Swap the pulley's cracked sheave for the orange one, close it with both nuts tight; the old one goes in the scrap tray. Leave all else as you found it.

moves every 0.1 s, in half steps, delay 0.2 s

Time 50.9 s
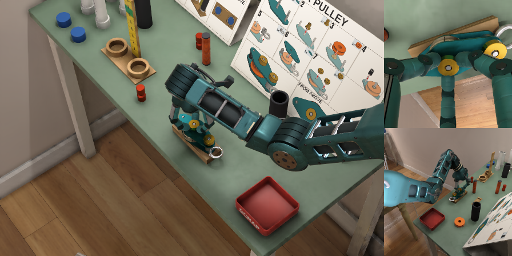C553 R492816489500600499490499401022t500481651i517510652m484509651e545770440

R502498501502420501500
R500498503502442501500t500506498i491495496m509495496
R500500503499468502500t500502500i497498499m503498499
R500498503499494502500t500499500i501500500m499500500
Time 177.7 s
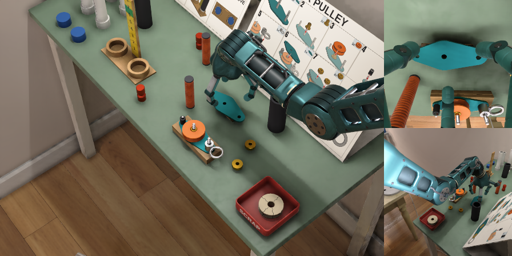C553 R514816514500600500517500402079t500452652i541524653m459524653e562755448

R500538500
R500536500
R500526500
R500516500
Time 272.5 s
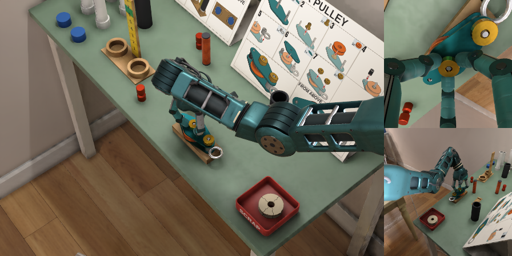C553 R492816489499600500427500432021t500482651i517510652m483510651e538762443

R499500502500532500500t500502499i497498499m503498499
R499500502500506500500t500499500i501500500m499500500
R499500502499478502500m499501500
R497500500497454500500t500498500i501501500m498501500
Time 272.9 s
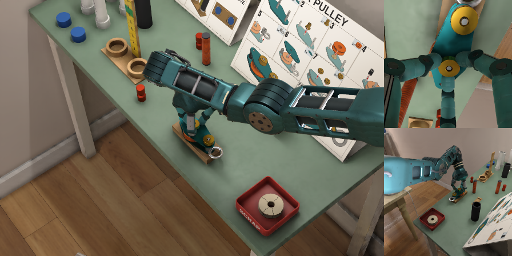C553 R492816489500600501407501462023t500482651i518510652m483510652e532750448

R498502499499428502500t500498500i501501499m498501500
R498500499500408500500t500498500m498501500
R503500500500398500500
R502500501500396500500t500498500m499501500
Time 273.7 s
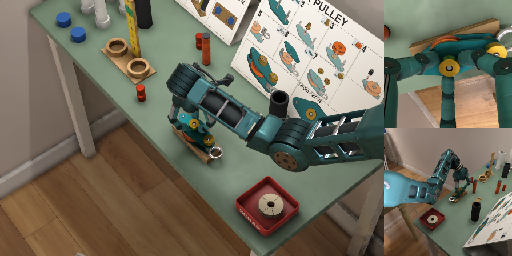C553 R492815489500600500494500400030t500477651i520512651m480512652e545771440

R502498501500416500500t500503500i496498500m503498500
R502500501500440500500t500502499i497498498m504498498
R502502501499470502500t500506497i492496496m509495495
R502502501499494502500t500509495i488493493m514492492
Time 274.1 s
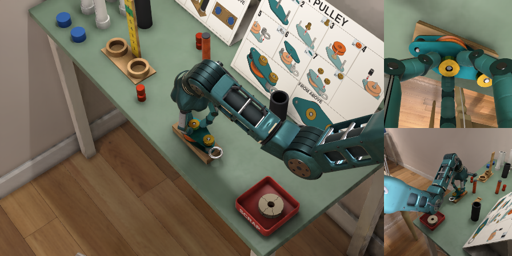C553 R492815489500600500556500417025t500480652i519511653m482511653e553777439

R502500501500522500500t500509496i488493494m514492493
R500500500500544500500m514492493
R500500500500572500500
R500500500500592500500
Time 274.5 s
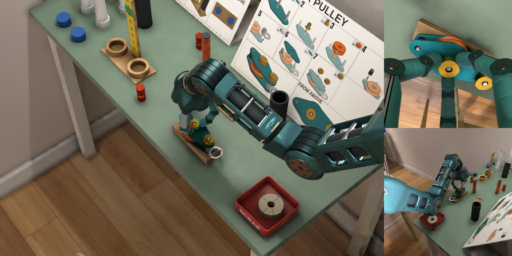C553 R492816489500600500554500416022t500482651i517510651m483510652e554778439

R500500500501602498500t500506497i490494495m512493494
R500500500501604498500t500508497i488494495m514492493
R498500499500606500500
R500500500500604500500
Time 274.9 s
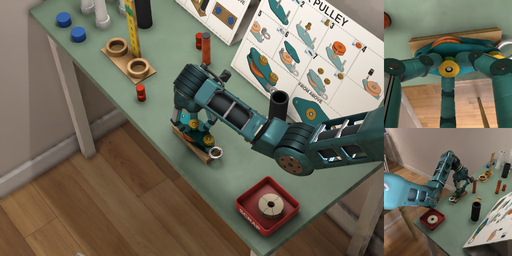C553 R492816489500600500493500400022t500482651i517510651m483510652e548773439

R499500502500604500500
R497500500500602500500
R499500502500584500500
R499500502498562499500
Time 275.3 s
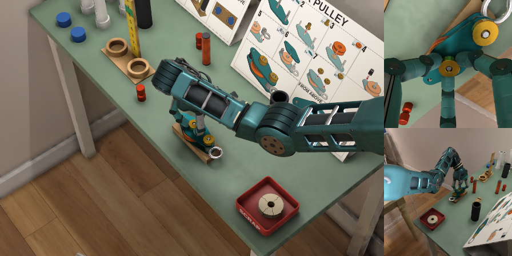C553 R492816489499600500427500431022t500482651i517510652m484510652e538762443

R499500502498534499500
hold
hold
hold
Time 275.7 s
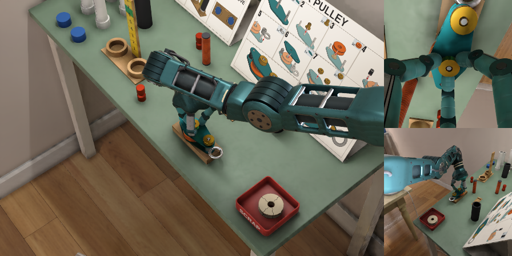C553 R492816489501600501407501463022t500482652i518510652m484509652e532749449

R499500502500498503500t500504498i494496497m506497497
R499500502500494503500t500501500i499500500m501500500
R499500502500476500500t500499500i501500500m499500500
R497500500500456500500t500498500i501501500m499501500
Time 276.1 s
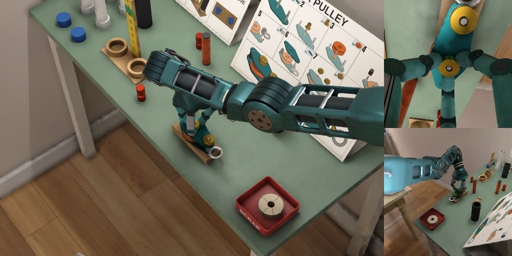C553 R492816489500600500407500463022t500482652i518510652m483510652e532749449

R497502500500428500500t500498500i501501500m498501500
R500502500500408500500t500497500i502501500m498501500
R501500498500398500500m497501500
R501500498500396500500
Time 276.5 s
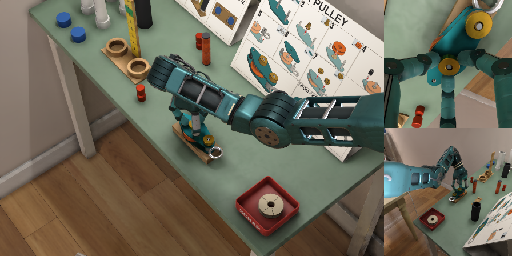C553 R492816490500600500428500431027t500479652i520512652m482511652e535757445

R503500500500396500500t500499500m498501500
R502500501500394500500t500502500i497498500m502499500
R502500501500396500500t500504500i496497500m504498500
R502500501502400501500
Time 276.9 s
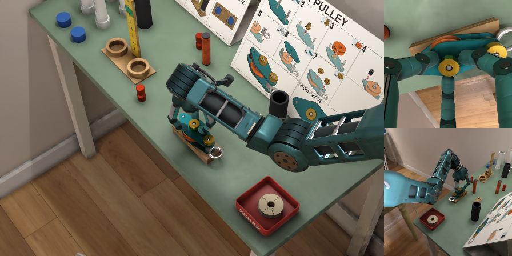C553 R492815489500600500493500400031t500477652i521512653m479512652e545771440

R502500501500416503500i496498499m503498499
R502500501499438502500t500504498i492496496m507496496
R502502501500468500500t500508496i488493493m512493493
R502500501500494500500t500509496i487493493m513492493
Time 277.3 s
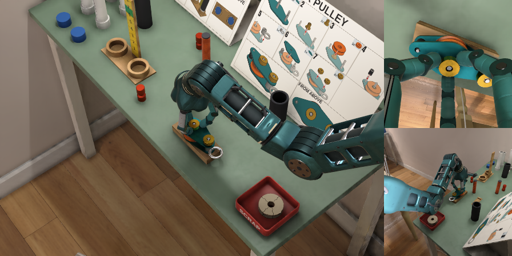C553 R492815489500600500555500417025t500481652i518511653m482511653e553777439

R500500500500522500500
R500500500500546500500t500506497i491495495m511494495
R500500500500572500500t500504498i493496496m509495496
R500500500500592500500
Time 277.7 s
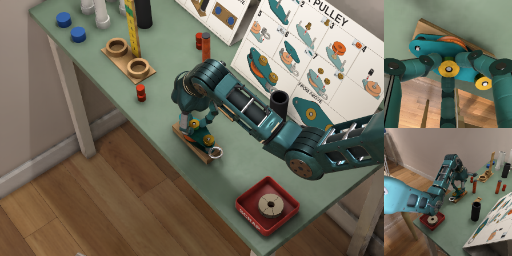C553 R492816489500600500554500416022t500482651i517510651m483510652e554778439

R500500500498602499500i492495496
R500500500500604500500t500506497i490494495m510494495
R500500500501604498500t500507497i489494495m512493494
R500500500501606498500i488493495
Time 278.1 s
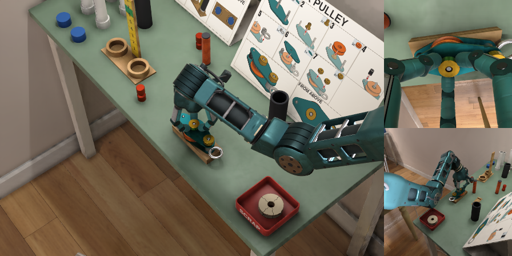C553 R492816489499600499493499400022t500482651i517510651m483510652e548773439

R497500500500604500500t500507497
R497500500500600500500
R499498502500584500500i488493494
R499500502500562500500t500506498i491495496m509495496
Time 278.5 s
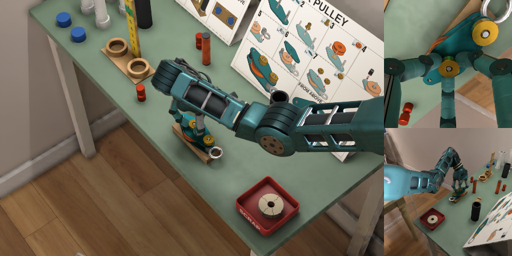C553 R492816489500600501427500431022t500482651i517510652m483510651e538762443

R499500502499532502500t500502499i497498499m503498499
R499498502499506502500t500499500i501500500m499500500
R499500502499478502500t500499500m499501500
R497500500500456500500t500498500i501501500m499501500
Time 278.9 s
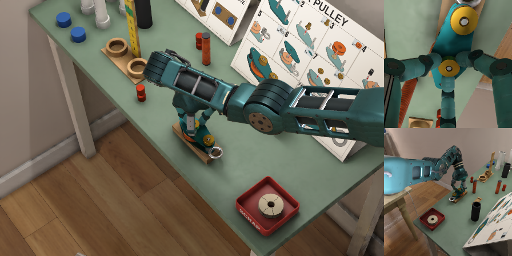C553 R492816489500600501407500463023t500482651i518510652m483510652e532750448

R497502500500428500500t500498500i501501500m498501500
R498502499500408500500t500498500
R503502500500396500500i501500499
R503500500500396500500
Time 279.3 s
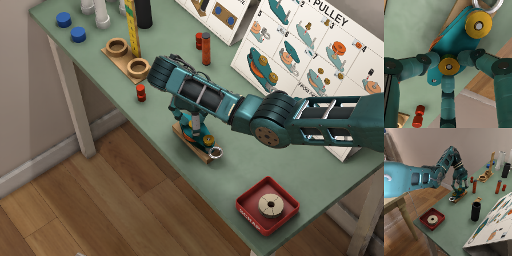C553 R492816490500600500428500431028t500479651i520512652m481511652e535757445

R503500500500396500500t500498500m499501500
R500500500500396500500t500500501i499499501m501499501
R502500501500394500500t500503501i498499501m503498501
R502500501502398501500t500503501i497498501
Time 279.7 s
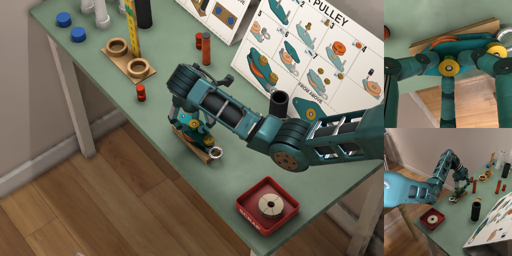C553 R492816489500600500493500400030t500477651i520512651m480512652e545771440

R502500501502416501500t500501500i499499500m502499500
R502500501500440500500t500503498i495497497m506497497
R502500501500468500500t500506497i490494495m510494494
R500500500499494502500t500509496i487493493m514492492
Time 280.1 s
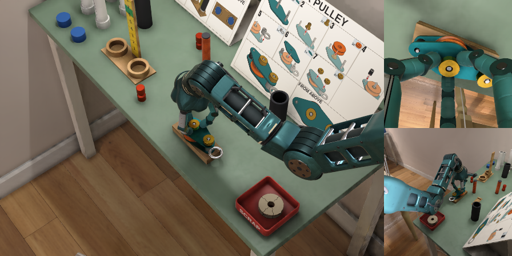C553 R492815489500600500555500417026t500480652i519511653m482511653e553777439

R500500500499522502500
R502498501500546500500t500506498i490494496m511494495
R500498500500572500500t500504498i493496497m509495496
R500500500500592500500
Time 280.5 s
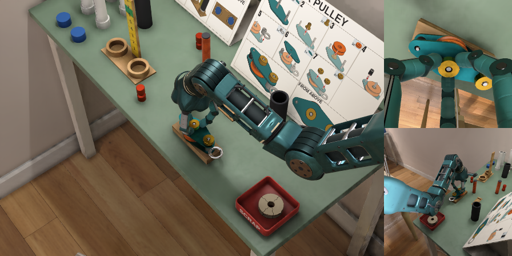C553 R492816489499600500554500416021t500482651i517510651m483510652e554778439

R500500500500602500500i492495496
R500500500500604500500t500506498i490494495m511494495
R497500500498604499500t500507497i489494494m512493494
R497500500498604499500i488493494m513493494
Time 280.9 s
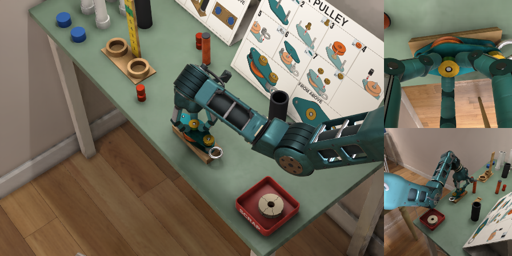C553 R492816489499600500492500400022t500482651i517510652m483510652e548774439

R499500502501604498500
R499500502501602498500
R499498502500584500500
R499498502500562500500
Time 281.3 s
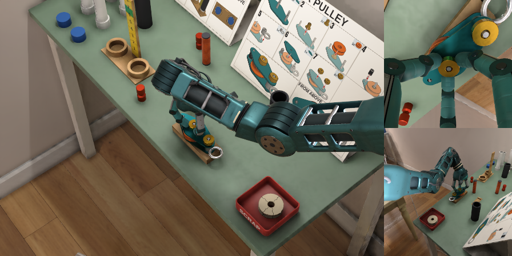C553 R492816489500600501427500431021t500482651i517510651m483510652e538762443

R499500502499534502500
hold
R499500502499502502500
hold
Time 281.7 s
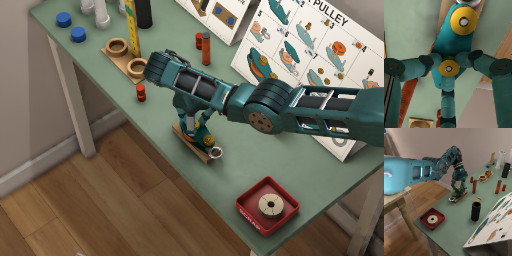C553 R492816489500600501407500463021t500482651i517510652m484509652e532750448

hold
R499500502499498502500t500506498i491495496m509495496
R499500502499492502500t500502499i497498499m503498499
R499500502500474500500t500499500i501500500m499500500
R497500500500454500500m499501500
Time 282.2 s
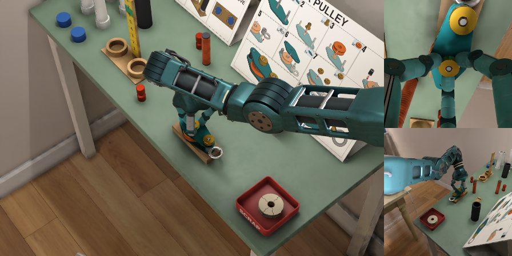C553 R492816489500600501407500464021t500482651i517510652m483510652e532750449

R497500500499428502500t500498500i501500500m498501500
R500502500499408502500t500498500i501501500m498501500
R500502500500396500500t500498499i501501499
R500500500500396500500m498501500
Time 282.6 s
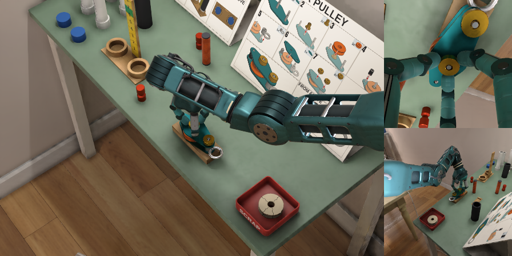C553 R492816489500600500422500437026t500480652i519511652m482510652e535758445

R501500498500394500500t500499500
R503500500500394500500t500500502i499499501m503499500
R503502500502396501500t500501502i498499501m504498500
R502500501502400501500t500503501i497498501
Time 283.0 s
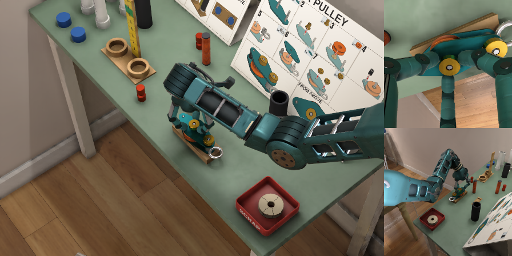C553 R492816489500600499485499401030t500478651i520512651m480512652e545771440

R502500501502416501500t500501500i499500500m501499500
R502500501500440500500t500503498i496498498m505497497
R502502501500468500500t500506497i491495496m510494495
R502500501498494499500t500509495i487493493m514492492
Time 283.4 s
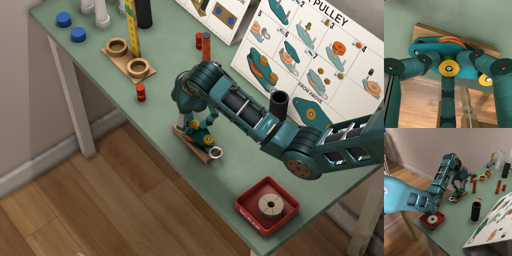C553 R492815489500600500551500414026t500480653i519511653m482511653e553777439

R502500501497522500500m514492493
R502500501499544502500t500505498i490495495m512493494
R501500498500572500500t500503499i493496496m510495495
R501500498501592498500
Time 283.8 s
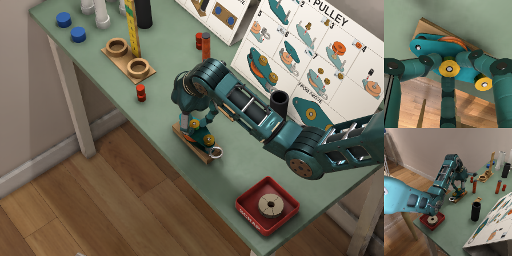C553 R492816490500600500558500418022t500482650i517510652m483510652e554778439

R500500500500604497500t500504498i492496496
R500500500500604500500t500506498i490495496m511494495
R500500500500604500500t500506497i489494495m513493494
R500500500500606500500t500507497i488493494m513493493
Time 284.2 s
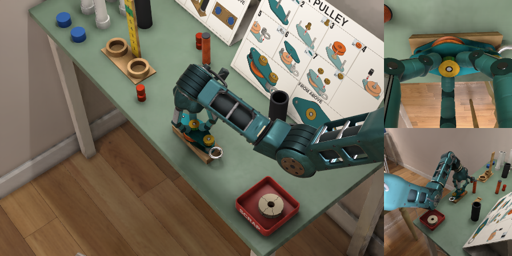C553 R492816489500600500502500400023t500482651i518510651m483510652e548773439

R497500500500604500500
R497500500501600498500
R499498502501584498500m513493494
R499498502500562500500t500505498i491495496m510495496
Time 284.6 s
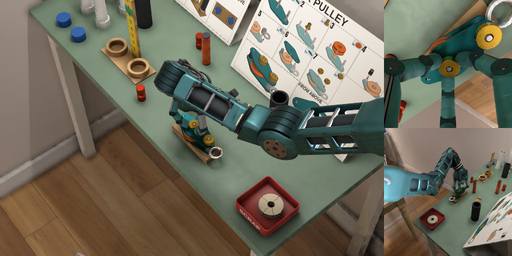C553 R492816489499600500434500425022t500482651i518510651m483510652e538762443

R499500502499532502500t500502500i497498499m503498499
R499500502499506502500t500499500i501500500m499500500
R499500502499478502500t500499500m499501500
R497500500500456500500t500498500i501501500m498501500
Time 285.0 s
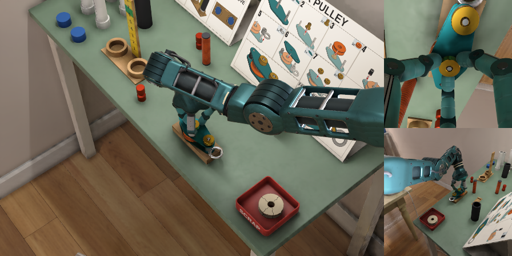C553 R492816489500600501408501462023t500482651i518511652m483510652e532750449

R498500499500428500500t500498500
R498500499500408500500
R503502500500398500500
R502500501500396500500t500499500m499501500
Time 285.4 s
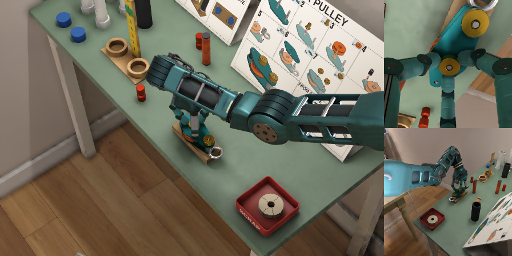C553 R492816490500600500422500437027t500479651i520512652m481511652e535758445

R503500500500396500500
R500500500500394500500t500500501i499499500m502499500
R501502498500394500500t500502501i497498500m503498500
R502500501502398501500t500503501
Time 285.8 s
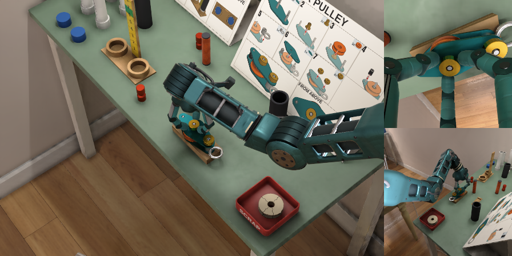C553 R492816489500600499484500401029t500478651i520512652m480511652e545771440

R502500501500418503500t500499500i501500500m501500500
R502500501499440502500t500502499i496498498m505497498
R502500501500468500500t500506497i491495496m510494495
R502500501500494500500t500510496i487493494m514492493
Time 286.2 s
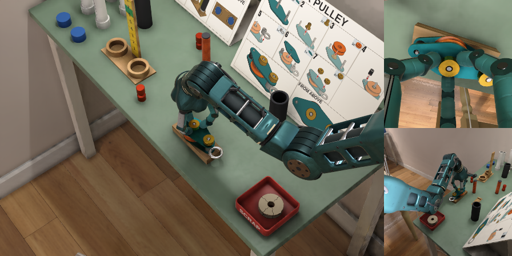C553 R492816489500600500551500414026t500480652i519511652m482511653e553777439

R502500501500522500500t500508496
R502500501500544500500
R500500500500572500500t500503499i494496497m509495496
R500500500500592500500
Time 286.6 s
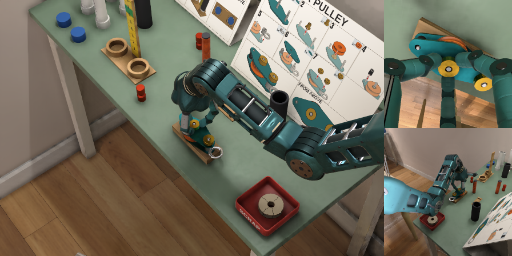C553 R492816489500600500558500418021t500482651i517510651m483510652e554778439

R500500500500602500500t500504498i493496496m509495495
R500500500500606500500t500506498i491495496m511494495
R499500502500604500500t500507497i490495495m512493494
R499500502498604499500i489494495
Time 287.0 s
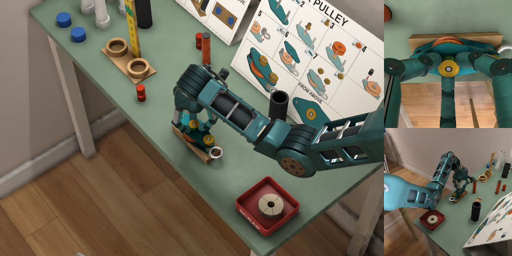C553 R492816489499600500502500400022t500482651i517510651m483510652e548774439

R499500502498604499500m512493494
R499500502501602498500
R499500502501584498500
R499500502500562500500
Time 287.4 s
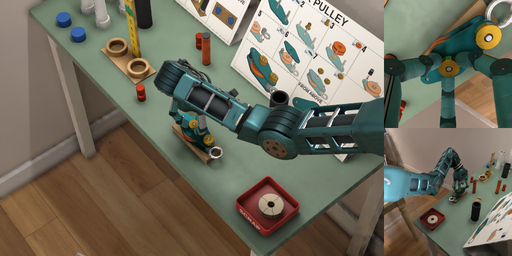C553 R492816489499600500434499425021t500482651i517510651m483510652e538762443

R499500502499534502500
hold
R499500502499502502500
hold
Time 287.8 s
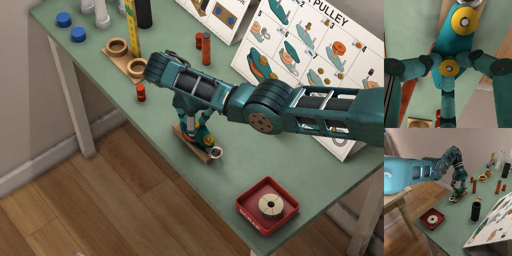C553 R492816489500600501407501462021t500482651i517510651m484509652e532750449

Rt500505498i491495496m509495496
R499500502499496502500t500502499i497498499m503498499
R499500502499492502500t500499500i501500500m499500500
R499500502499476502500t500499500m499501500
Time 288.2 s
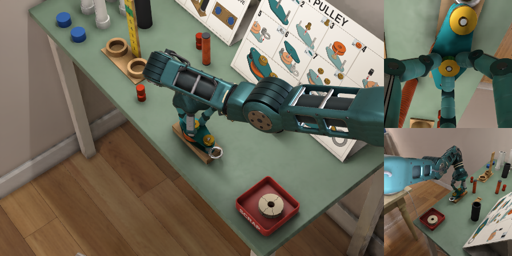C553 R492816489500600501407501464022t500482651i517510651m483510652e532749449

R497500500500456500500t500498500i501501500m498501500
R498502499500428500500t500498500i501501500m498501500
R498502499500408500500t500497500m498501500
R501502498500398500500i501501499
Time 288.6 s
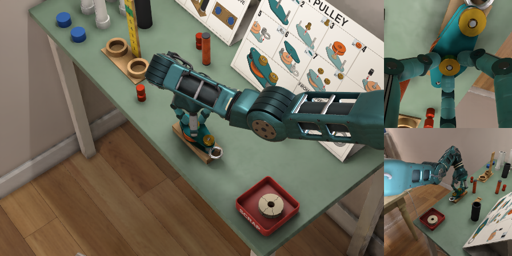C553 R492816490500600500417500444026t500480651i520511652m482511652e534754447

R500500500500396500500t500498500i501500500m498501500
R503500500500394500500t500498500m498501500
R502500501500394500500t500501501i499500501m502499500
R502500501500396500500t500503501i497498501m504498500
